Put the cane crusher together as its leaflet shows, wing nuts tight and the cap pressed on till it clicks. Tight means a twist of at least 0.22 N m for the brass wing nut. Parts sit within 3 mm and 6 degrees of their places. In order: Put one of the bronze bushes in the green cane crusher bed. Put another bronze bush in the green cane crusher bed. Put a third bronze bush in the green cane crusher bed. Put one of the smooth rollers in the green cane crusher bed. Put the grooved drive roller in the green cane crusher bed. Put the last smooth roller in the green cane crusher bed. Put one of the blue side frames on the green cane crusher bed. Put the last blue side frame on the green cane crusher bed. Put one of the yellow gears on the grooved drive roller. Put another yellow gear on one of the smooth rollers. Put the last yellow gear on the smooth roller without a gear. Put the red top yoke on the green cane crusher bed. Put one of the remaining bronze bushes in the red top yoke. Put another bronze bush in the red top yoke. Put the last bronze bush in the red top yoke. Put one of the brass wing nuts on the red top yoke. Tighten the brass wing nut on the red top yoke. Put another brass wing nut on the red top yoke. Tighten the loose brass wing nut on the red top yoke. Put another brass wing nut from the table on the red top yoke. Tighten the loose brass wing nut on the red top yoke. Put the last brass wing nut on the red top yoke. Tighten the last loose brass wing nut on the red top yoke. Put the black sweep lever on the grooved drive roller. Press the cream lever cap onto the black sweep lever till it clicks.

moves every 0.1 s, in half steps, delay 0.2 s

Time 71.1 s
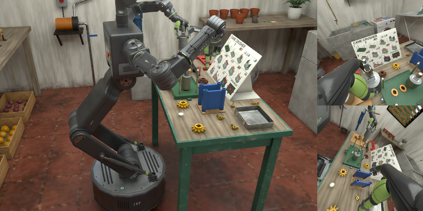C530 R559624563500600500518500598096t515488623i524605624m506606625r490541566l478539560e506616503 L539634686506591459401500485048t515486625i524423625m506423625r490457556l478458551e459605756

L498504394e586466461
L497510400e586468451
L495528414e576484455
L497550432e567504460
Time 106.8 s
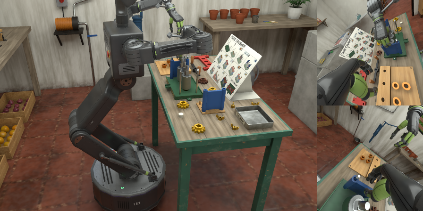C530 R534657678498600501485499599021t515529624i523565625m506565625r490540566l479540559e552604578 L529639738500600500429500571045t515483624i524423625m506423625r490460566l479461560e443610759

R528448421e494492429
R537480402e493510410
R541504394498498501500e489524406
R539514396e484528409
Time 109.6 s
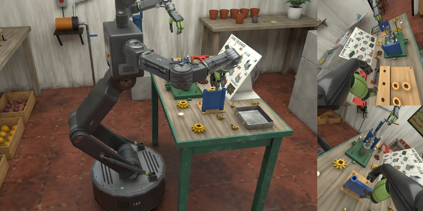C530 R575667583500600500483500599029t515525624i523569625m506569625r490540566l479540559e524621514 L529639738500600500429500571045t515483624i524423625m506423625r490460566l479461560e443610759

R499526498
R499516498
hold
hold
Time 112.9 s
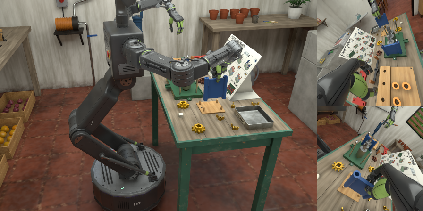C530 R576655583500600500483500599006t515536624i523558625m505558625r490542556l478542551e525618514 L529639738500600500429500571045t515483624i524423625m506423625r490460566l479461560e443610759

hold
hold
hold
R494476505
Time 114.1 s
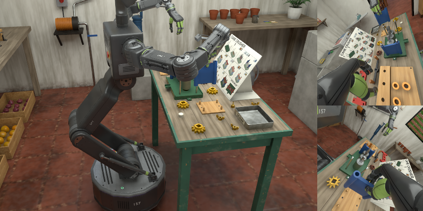C530 R560639602500600500483500598006t515536624i523558625m505558625r490542556l478542551e529612518 L529639738500600500429500571045t515483624i524423625m506423625r490460566l479461560e443610759

R443448568e525460536
R442448569500500500500
R447456562
R464482545
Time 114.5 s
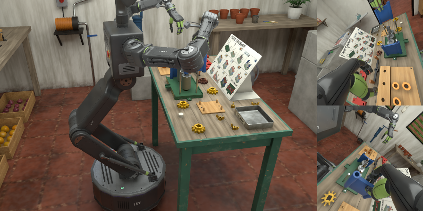C530 R548628617500600500482500598006t515536624i524557625m505558625r489543556l478542551e535605526 L529639738500600500429500571045t515483624i524423625m506423625r490460566l479461560e443610759

R481510522
R491514504
R498502497
hold
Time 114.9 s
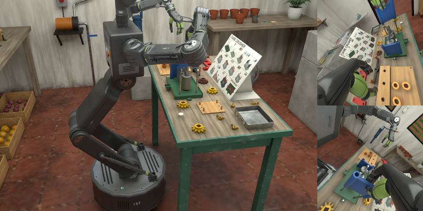C530 R543628624499600500482500598006t515536624i524557625m505558625r489543556l478542551e537603530 L529639738500600500429500571045t515483624i524423625m506423625r490460566l479461560e443610759

hold
hold
hold
hold
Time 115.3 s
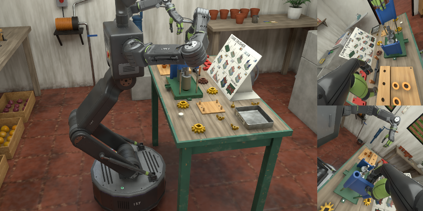C530 R543628624499600500482500598006t515536624i524557625m505558625r489543556l478542551e537603530 L529639738500600500429500571045t515483624i524423625m506423625r490460566l479461560e443610759

R499496496
hold
hold
hold
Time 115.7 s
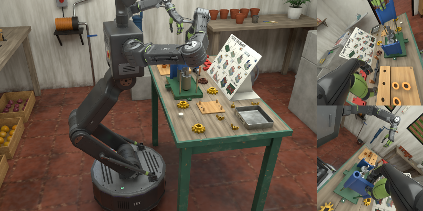C530 R543628623499600500482500598006t515536624i524557625m505558625r489543556l478542551e537603530 L529639738500600500429500571045t515483624i524423625m506423625r490460566l479461560e443610759

R506498498504500502500
R513500498505502504500
R512500496
R502498496501500502500
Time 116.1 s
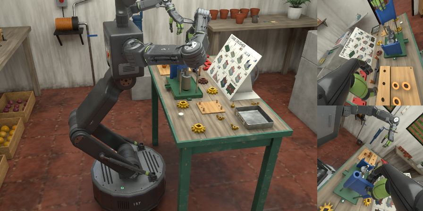C530 R544629623498600502483498598006t515536624i524557625m505558625r489543556l478542551e537605529 L529639738500600500429500571045t515483624i524423625m506423625r490460566l479461560e443610759

R498502497
R496508498i497486494
R497512500
R499510498
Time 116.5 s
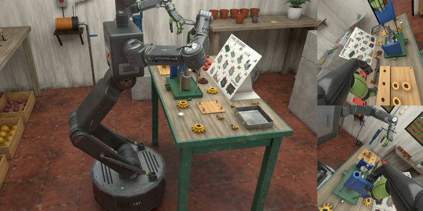C530 R545631623497600503483497598006t515536624i524557625m505558625r489543556l478542551e537606529 L529639738500600500429500571045t515483624i524423625m506423625r490460566l479461560e443610759

R499504498
hold
hold
hold
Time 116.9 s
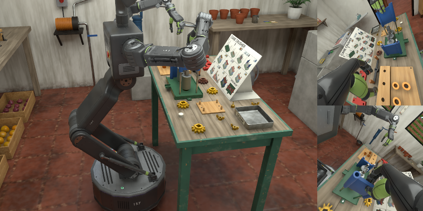C530 R545633623497600503483497598006t515536624i524557625m505558625r489543556l478542551e537607529 L529639738500600500429500571045t515483624i524423625m506423625r490460566l479461560e443610759

hold
R496514498
R498536497
R498554497e496520488
R498560497e495520486
R498566497e496524488
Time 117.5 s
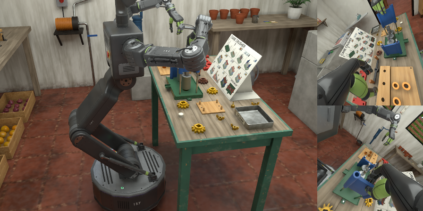C530 R545638623497600502483497598006t515536624i524557625m505558625r489543556l478542551e537609527 L529639738500600500429500571045t515483624i524423625m506423625r490460566l479461560e443610759

R497566500e499524496
R497566500
R496564498
R495558496
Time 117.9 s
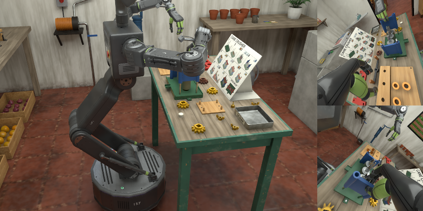C530 R545654623497600502483497598006t515536624i524557625m505557625r489543556l478542551e536615526 L529639738500600500429500571045t515483624i524423625m506423625r490460566l479461560e443610759

R496550498
R496538498
R496526498t502517494i498490496m500492496
R496512498t501506499i499496499m500497499
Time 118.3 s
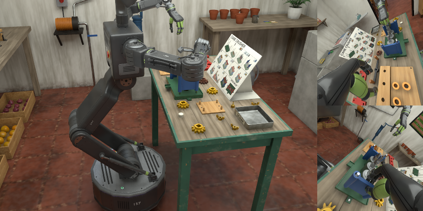C530 R545667623497600503483497598006t514536624i523557625m505557625r489543556l478542551e536620525 L529639738500600500429500571045t515483624i524423625m506423625r490460566l479461560e443610759

Rt500499500i500501500m500501500
Rt500497500i500504500m500503500
Rt500496500i500505500m500505500
Rt501495500i500506500m500506500r500498504l501498503
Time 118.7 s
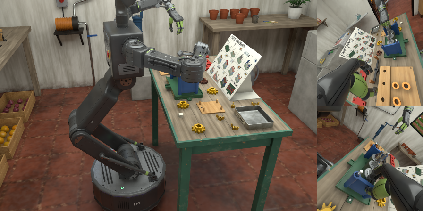C530 R545669623498600503483497598009t514534624i523558626m505558625r489543556l478542550e536621525 L529639738500600500429500571045t515483624i524423625m506423625r490460566l479461560e443610759

Rm501507500r500499503l501498507
Rt501498500i500502500m501506500r500498507l501498506
Rm501505500r500500504l500499505
Rr500500504l500499508
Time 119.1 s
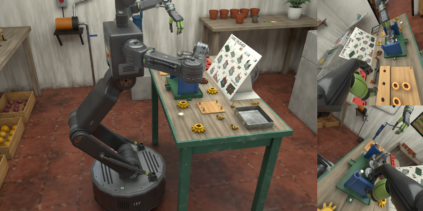C530 R545669623498600503483497598020t515529624i523564625m506564625r490542559l479540554e536621525 L529639738500600500429500571045t515483624i524423625m506423625r490460566l479461560e443610759

Rm501502501r500500502l500500506
Rr500500502l500500507
Rl500501504
Rr500499501
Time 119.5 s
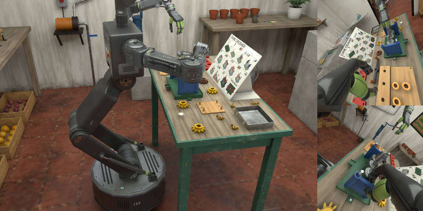C530 R545669623498600503483497598022t515529624i523564625m506566625r490541564l479539561e536621525 L529639738500600500429500571045t515483624i524423625m506423625r490460566l479461560e443610759

R502498499m500499500l500500502
R502478499r500499501l499500502
R502454499m500499500
R503424500500504503500m500499500l500500499e503466508
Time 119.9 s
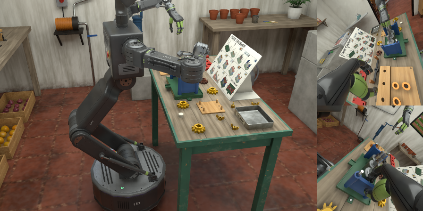C530 R545669623498600503483497598021t515529624i523564625m507566626r490541566l479539564e536620525 L529639738500600500429500571045t515483624i524423625m506423625r490460566l479461560e443610759

R511408504499508506500t500494500i500506500m500506500e507460512
R542430516499512508500t500487500i500513500m500512500l501500498e519470528
R573472528497514510500t500488500l500500498
R591506534499514508500l500500498
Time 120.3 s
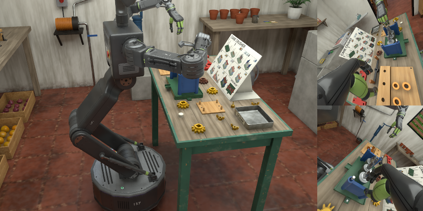C530 R547653624495600503487497599026t515526624i523567625m507568626r490540566l479539563e538613528 L529639738500600500429500571045t515483624i524423625m506423625r490460566l479461560e443610759

R596528535498512507500l500500498
R595540533498512507500e533516558
R588546531499512506500l500500498e530516560 Le500500500
R574562525498514504500
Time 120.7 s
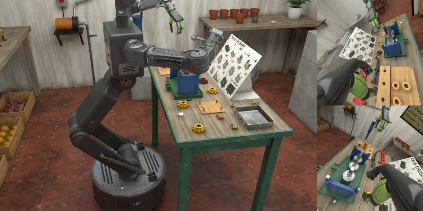C530 R567655632488599502497498600046t515516624i523577625m507577626r490540566l478539561e546616541 L529639738500600500429500571045t515483624i524423625m506423625r490460566l479461560e443610759

R557582520498514504500
R533588510500510503500
R510592500500506503500
R499576496500504500500e500532503
